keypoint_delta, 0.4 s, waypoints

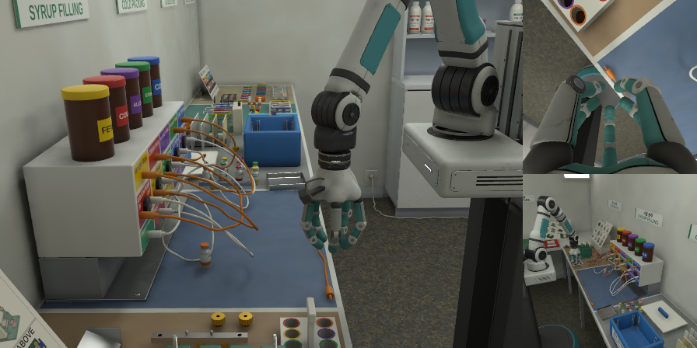R 127 455 916, -1 100 -4, 2 4 100, 33, tips 0 -25 146, 23 -8 147, 15 20 147, -14 20 146, -23 -8 147. Base. Camera 1375, -1 33 94, 100 2 0

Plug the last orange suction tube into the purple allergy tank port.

R498538498502499496502499505t500499500i500500500m500500500r500500500l499500500 B500500500
